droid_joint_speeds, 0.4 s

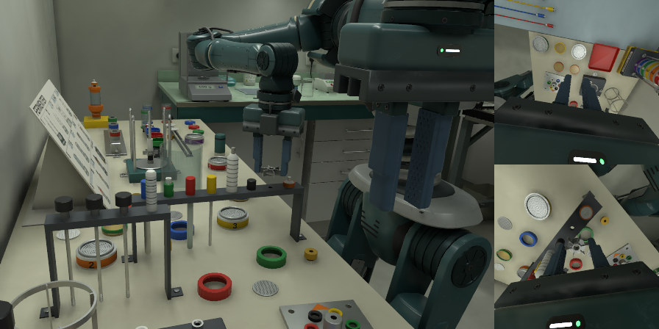R joints 76 29 -92 135 -105 91 -128, 260 -67 179, -1 1 -100, -80 60 1, 43. L joints 100 84 -83 112 -83 105 -65, 363 418 332, 0 1 -100, 100 -6 0, 22. Torso joints 495. Base. Camera 580 661 449, -33 -89 -32, -94 33 5

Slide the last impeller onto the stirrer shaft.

[0.04, 0.93, 0.15, 0.11, 0.14, -0.08, -0.06, 0.70, 0.00, 0.00, 0.00, 0.00, 0.00, 0.00, 0.00, 0.80, 0.000, 0.000, 0.000, 0.000]
